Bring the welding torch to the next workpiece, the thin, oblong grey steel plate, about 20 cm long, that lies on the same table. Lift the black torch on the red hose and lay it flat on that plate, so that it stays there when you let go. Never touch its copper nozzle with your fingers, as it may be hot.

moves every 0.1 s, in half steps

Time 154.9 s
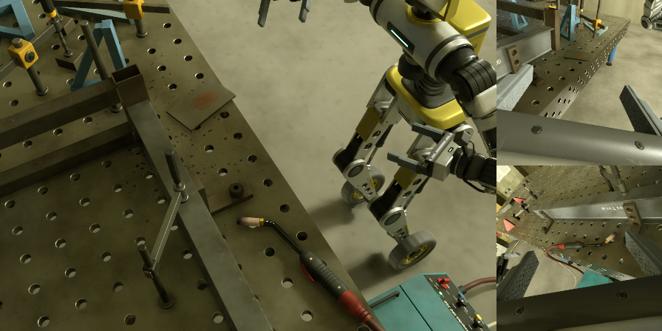C554 R503732524475534409416539538110e505768619 L570761448422517560562513577110e652806441

hold
R500504500 L500504500
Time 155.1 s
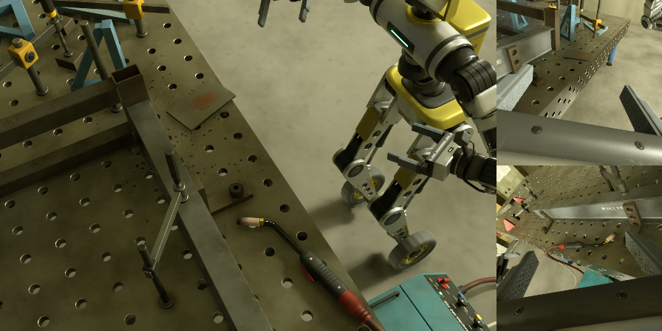C554 R503732524475534409416539538110e505768619 L570761448422517560562513577110e652806441

R500514500e500514500 L500514500e500514500
R500528500e500528498 L500528500e500528498
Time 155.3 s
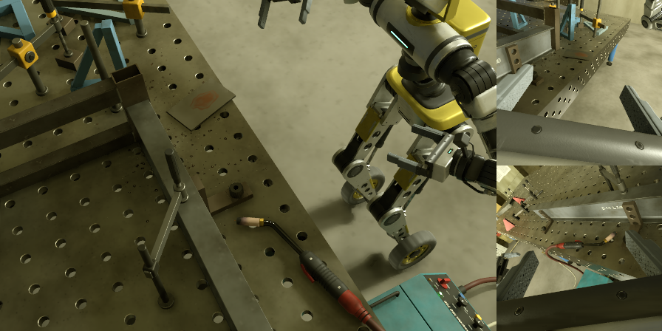C554 R504735524475534409416538538110e505769620 L570763448422517560562513577110e652807442

R500540500e500540500 L500540500e500540500
R500550500e503546503 L500550500e501546506
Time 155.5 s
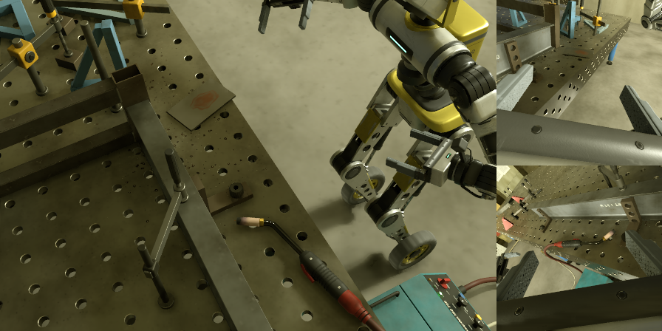C554 R503739524475534409416539538110e505773620 L570768448422517560562513577110e652812442

R500550500e503548503 L500550500e501548506
R500548500e500546502 L500548500e501546504
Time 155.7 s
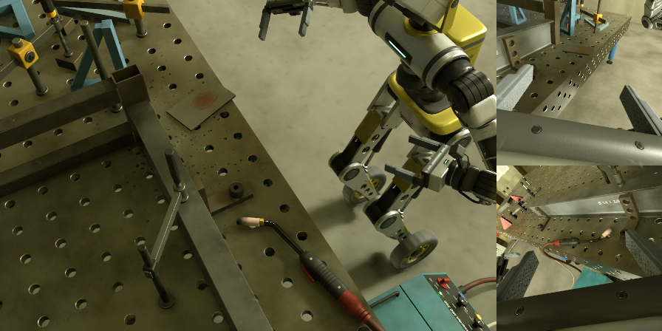C554 R503745524475534409416539538110e505779620 L570773448422517560562513577110e652817442

R500542500e500542500 L500544500e500542500
R500540500e500540500 L500542500e500542498
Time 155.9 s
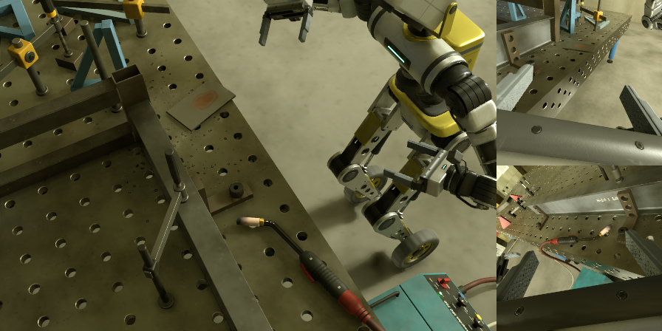C554 R503749524475534409416539538110e505783620 L570778448422517560562513577110e652822443

R500542500e500542500 L500542500e500542498
R500542500e500544500 L500542500e500542498
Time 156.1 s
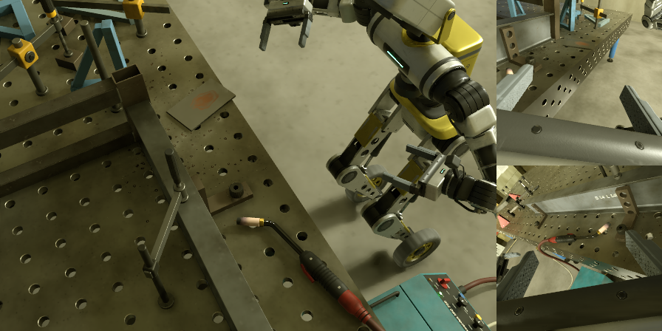C554 R503754524475534409416539538110e505788620 L570783448422517560562513577110e652826442

R500544500e500544500 L500544500e500544500
R500544500e500544500 L500544500e500544500
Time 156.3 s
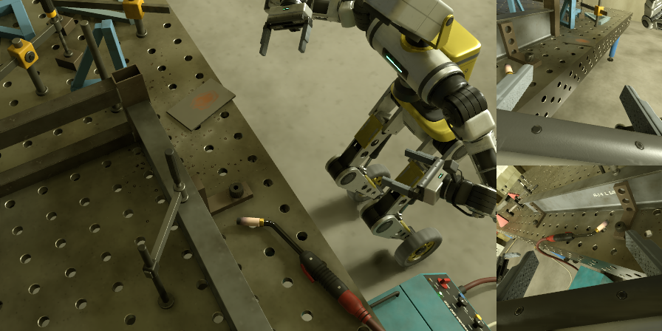C554 R503759524475534409416539538110e505792620 L570787448422517560562513577110e652831442

R500544500e500544500 L500542500e500542498
R500538500e499540496 L500536500e499538496
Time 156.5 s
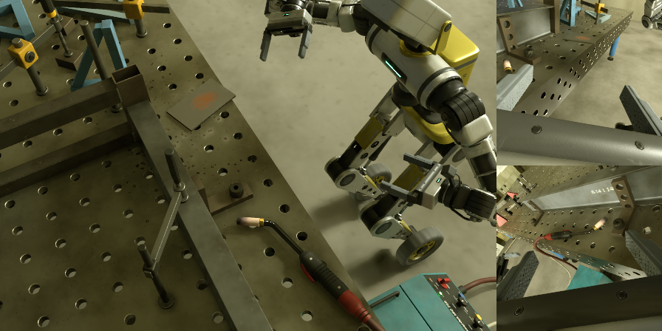C554 R503764524475534409416539538110e505797620 L570792449422517560562513577110e652836442

R500528500e496532493 L500526500e498532490
R500514500e497518495 L500514500
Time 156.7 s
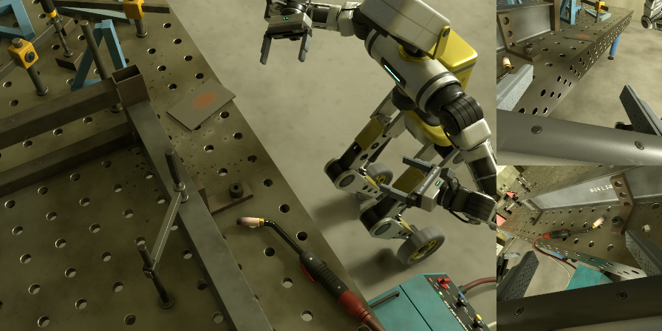C554 R503766524475534409416539538110e505801620 L570794448422517560562513577110e652839442

hold
L500500500
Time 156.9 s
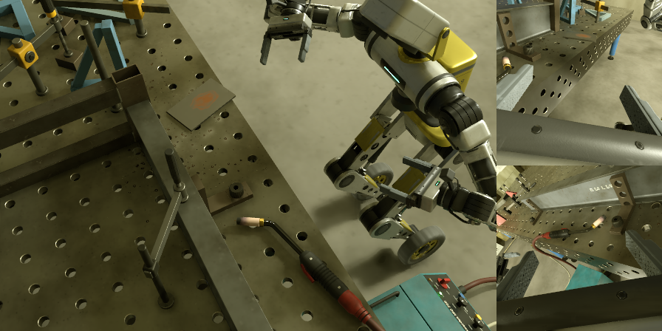C554 R503766524475534409416539538110e505801619 L570794449422517560562513577110e652840441

hold
hold
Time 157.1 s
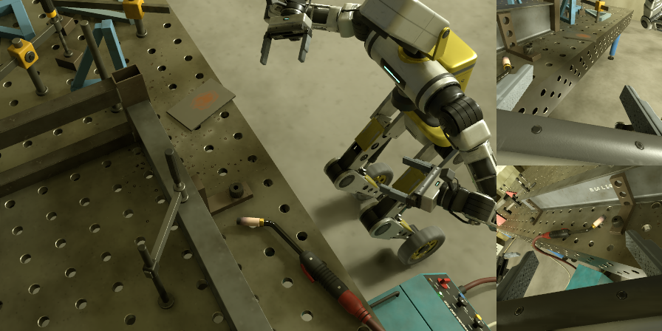C554 R503766524475534409416539538110e505801619 L570794448422517560562513577110e652840441

L493504489
L486508477
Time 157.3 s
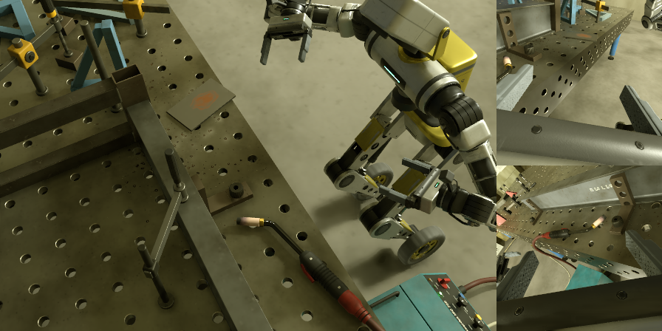C554 R503766524475534409416539538110e505802619 L569795447422517560562513577110e651840441

L474514461
L464518447
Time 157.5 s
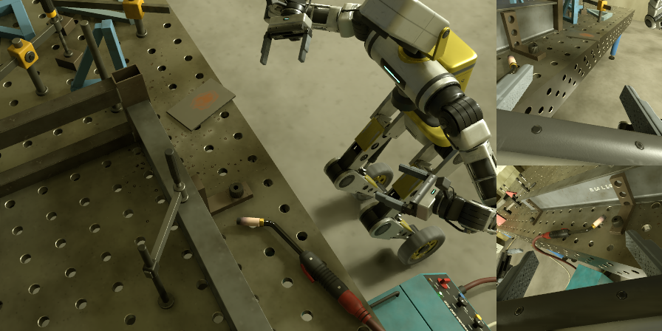C554 R503766524475534409416539538110e505802619 L566796442422517560562513577110e651839439

L456524431
L449526422498500499500
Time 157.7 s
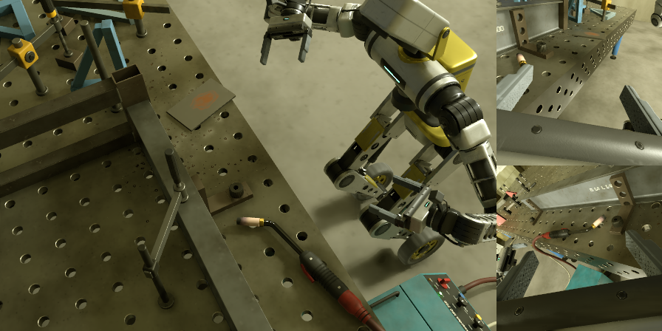C554 R503766524475534409416539538110e505802619 L561799435422517560563513577110e649836436

L449530422491502488500
L450532426484504479500
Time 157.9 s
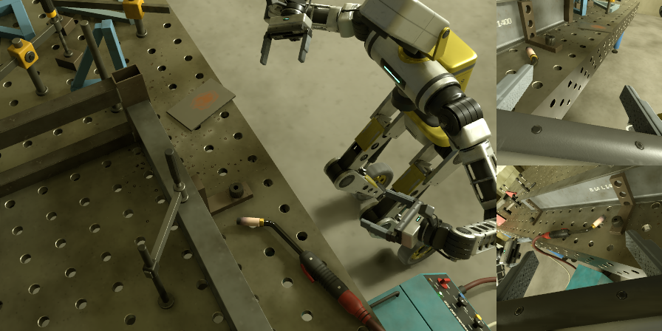C554 R503766524475534409416539538110e505802619 L555802426424524561565513575110e646831431

L458530432480506476500
L464528439479506474492
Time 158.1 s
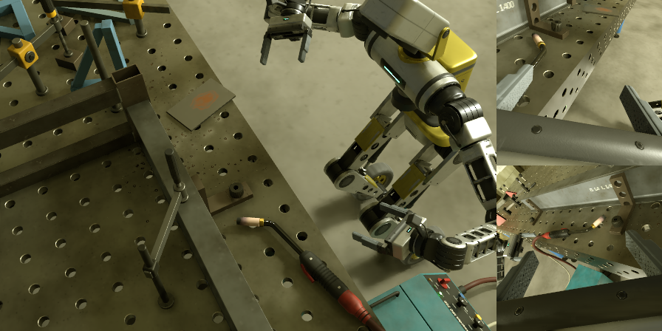C554 R503766524475534409416539538110e505802619 L551806419429535561568512572110e643821425

L469526444479504474500e452442467
L472524447480502476492e436472477
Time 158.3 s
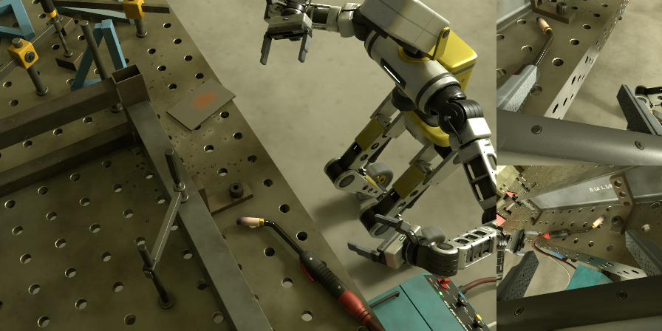C554 R503766524475534409416539538110e505801619 L548808414433546559570511570094e638814421

L473524449480504476500
L470524448479506474492
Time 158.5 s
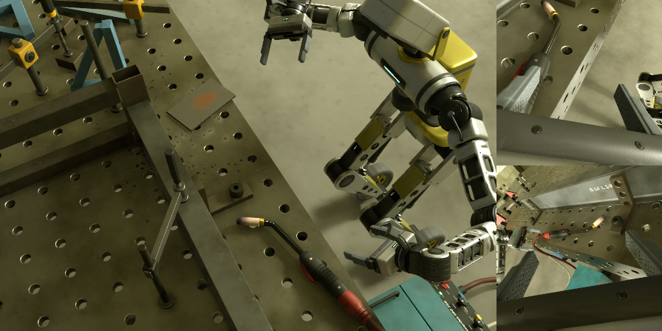C554 R503766524475534409416539538110e505802619 L545811408439556557572510568086e630813419

L467524444479506472500
L464526441479504472492
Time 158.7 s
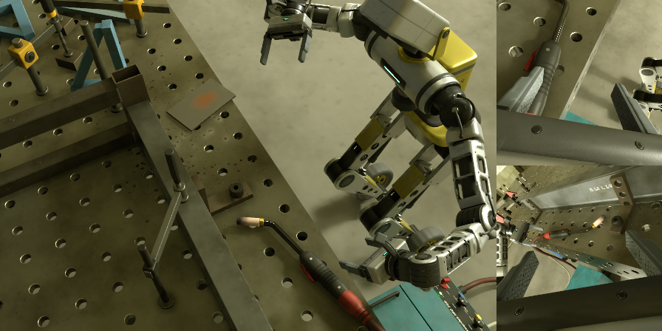C554 R503766524475534409416539538110e505801619 L541813402447566553575508566078e620810418

L466524440479504474500
L467522444482504478492
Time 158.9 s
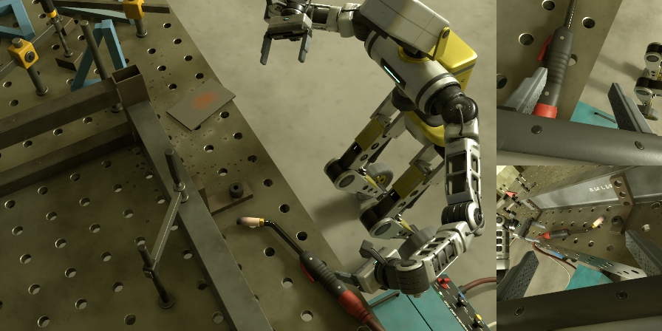C554 R503766524475534409416539538110e505801619 L538816395454574549577505564070e610805418

L474518453485504483500
L479514464489504488500
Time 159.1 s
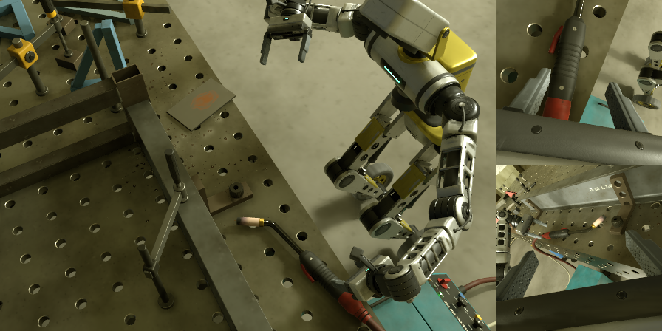C554 R503766524475534409416539538110e505801619 L536818391459578547578503563070e601799419

L486508479
L494504491
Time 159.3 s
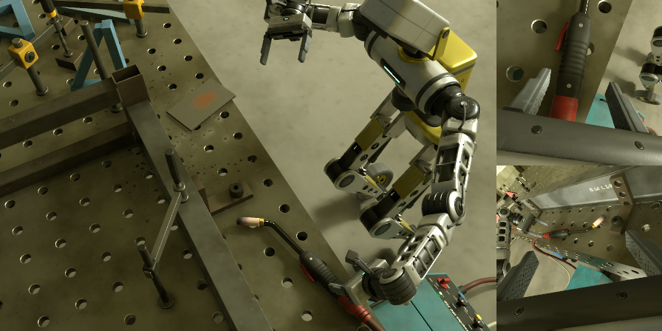C554 R503766524475534409416539538110e505801619 L534818389460579546578503562070e596795421

hold
hold
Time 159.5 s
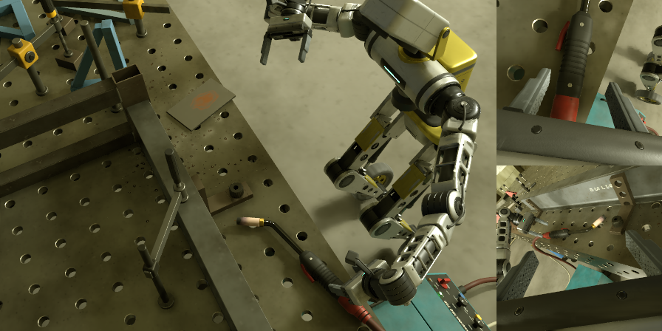C554 R503766524475534409416539538110e505802619 L534818389460580546578504562070e596794421

L498504500
L496514499
